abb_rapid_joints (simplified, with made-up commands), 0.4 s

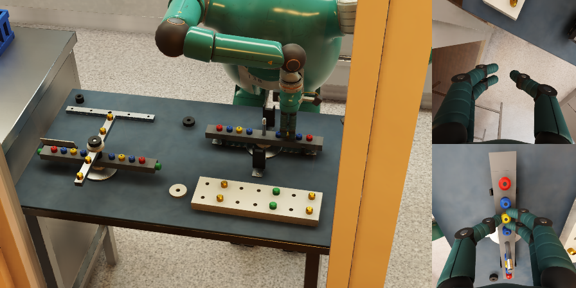R joints 134 30 -86 105 100 -78 103, 389 86 61, 5 1 -100, 100 -2 5, 3, tips 0 -11 143, 12 12 146, -12 8 145. L joints 134 81 -93 93 -72 89 -121, 554 296 152, 4 0 -100, -94 -34 -3, 19, tips 0 19 145, 12 -17 147, -12 -17 146. Torso joints 341. Base. Camera 1830 213 1303, -73 -17 -66, -19 98 -4
T_ROB_R: MoveAbsJ [133.9,30.3,-86.2,104.9,100.0,-78.3,103.1], v10, fine, tool0;
T_ROB_R: g_MoveTo 3.4;
T_ROB_R: Set_thumb [0.0,-10.7,143.1];
T_ROB_R: Set_index [11.5,11.5,145.7];
T_ROB_R: Set_middle [-11.5,8.1,144.8];
T_ROB_L: MoveAbsJ [133.8,81.1,-92.7,92.8,-72.3,89.1,-120.8], v10, fine, tool0;
T_ROB_L: g_MoveTo 18.9;
T_ROB_L: Set_thumb [0.0,18.6,145.1];
T_ROB_L: Set_index [11.5,-17.5,146.5];
T_ROB_L: Set_middle [-11.5,-17.4,146.4];
Set_torso [340.8];
Set_base [0.0,0.0,0.0];

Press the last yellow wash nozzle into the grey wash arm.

T_ROB_R: MoveAbsJ [133.6,30.2,-86.5,104.7,99.9,-78.5,102.8], v10, fine, tool0;
T_ROB_R: g_MoveTo 0.0;
T_ROB_R: Set_thumb [0.0,7.3,134.5];
T_ROB_R: Set_index [11.5,-4.5,139.2];
T_ROB_R: Set_middle [-11.5,-5.7,139.2];
T_ROB_L: MoveAbsJ [133.9,81.1,-92.7,92.6,-72.3,89.2,-120.9], v10, fine, tool0;
T_ROB_L: g_MoveTo 19.0;
T_ROB_L: Set_thumb [0.0,18.4,145.0];
T_ROB_L: Set_index [11.5,-17.3,146.6];
T_ROB_L: Set_middle [-11.5,-17.2,146.4];
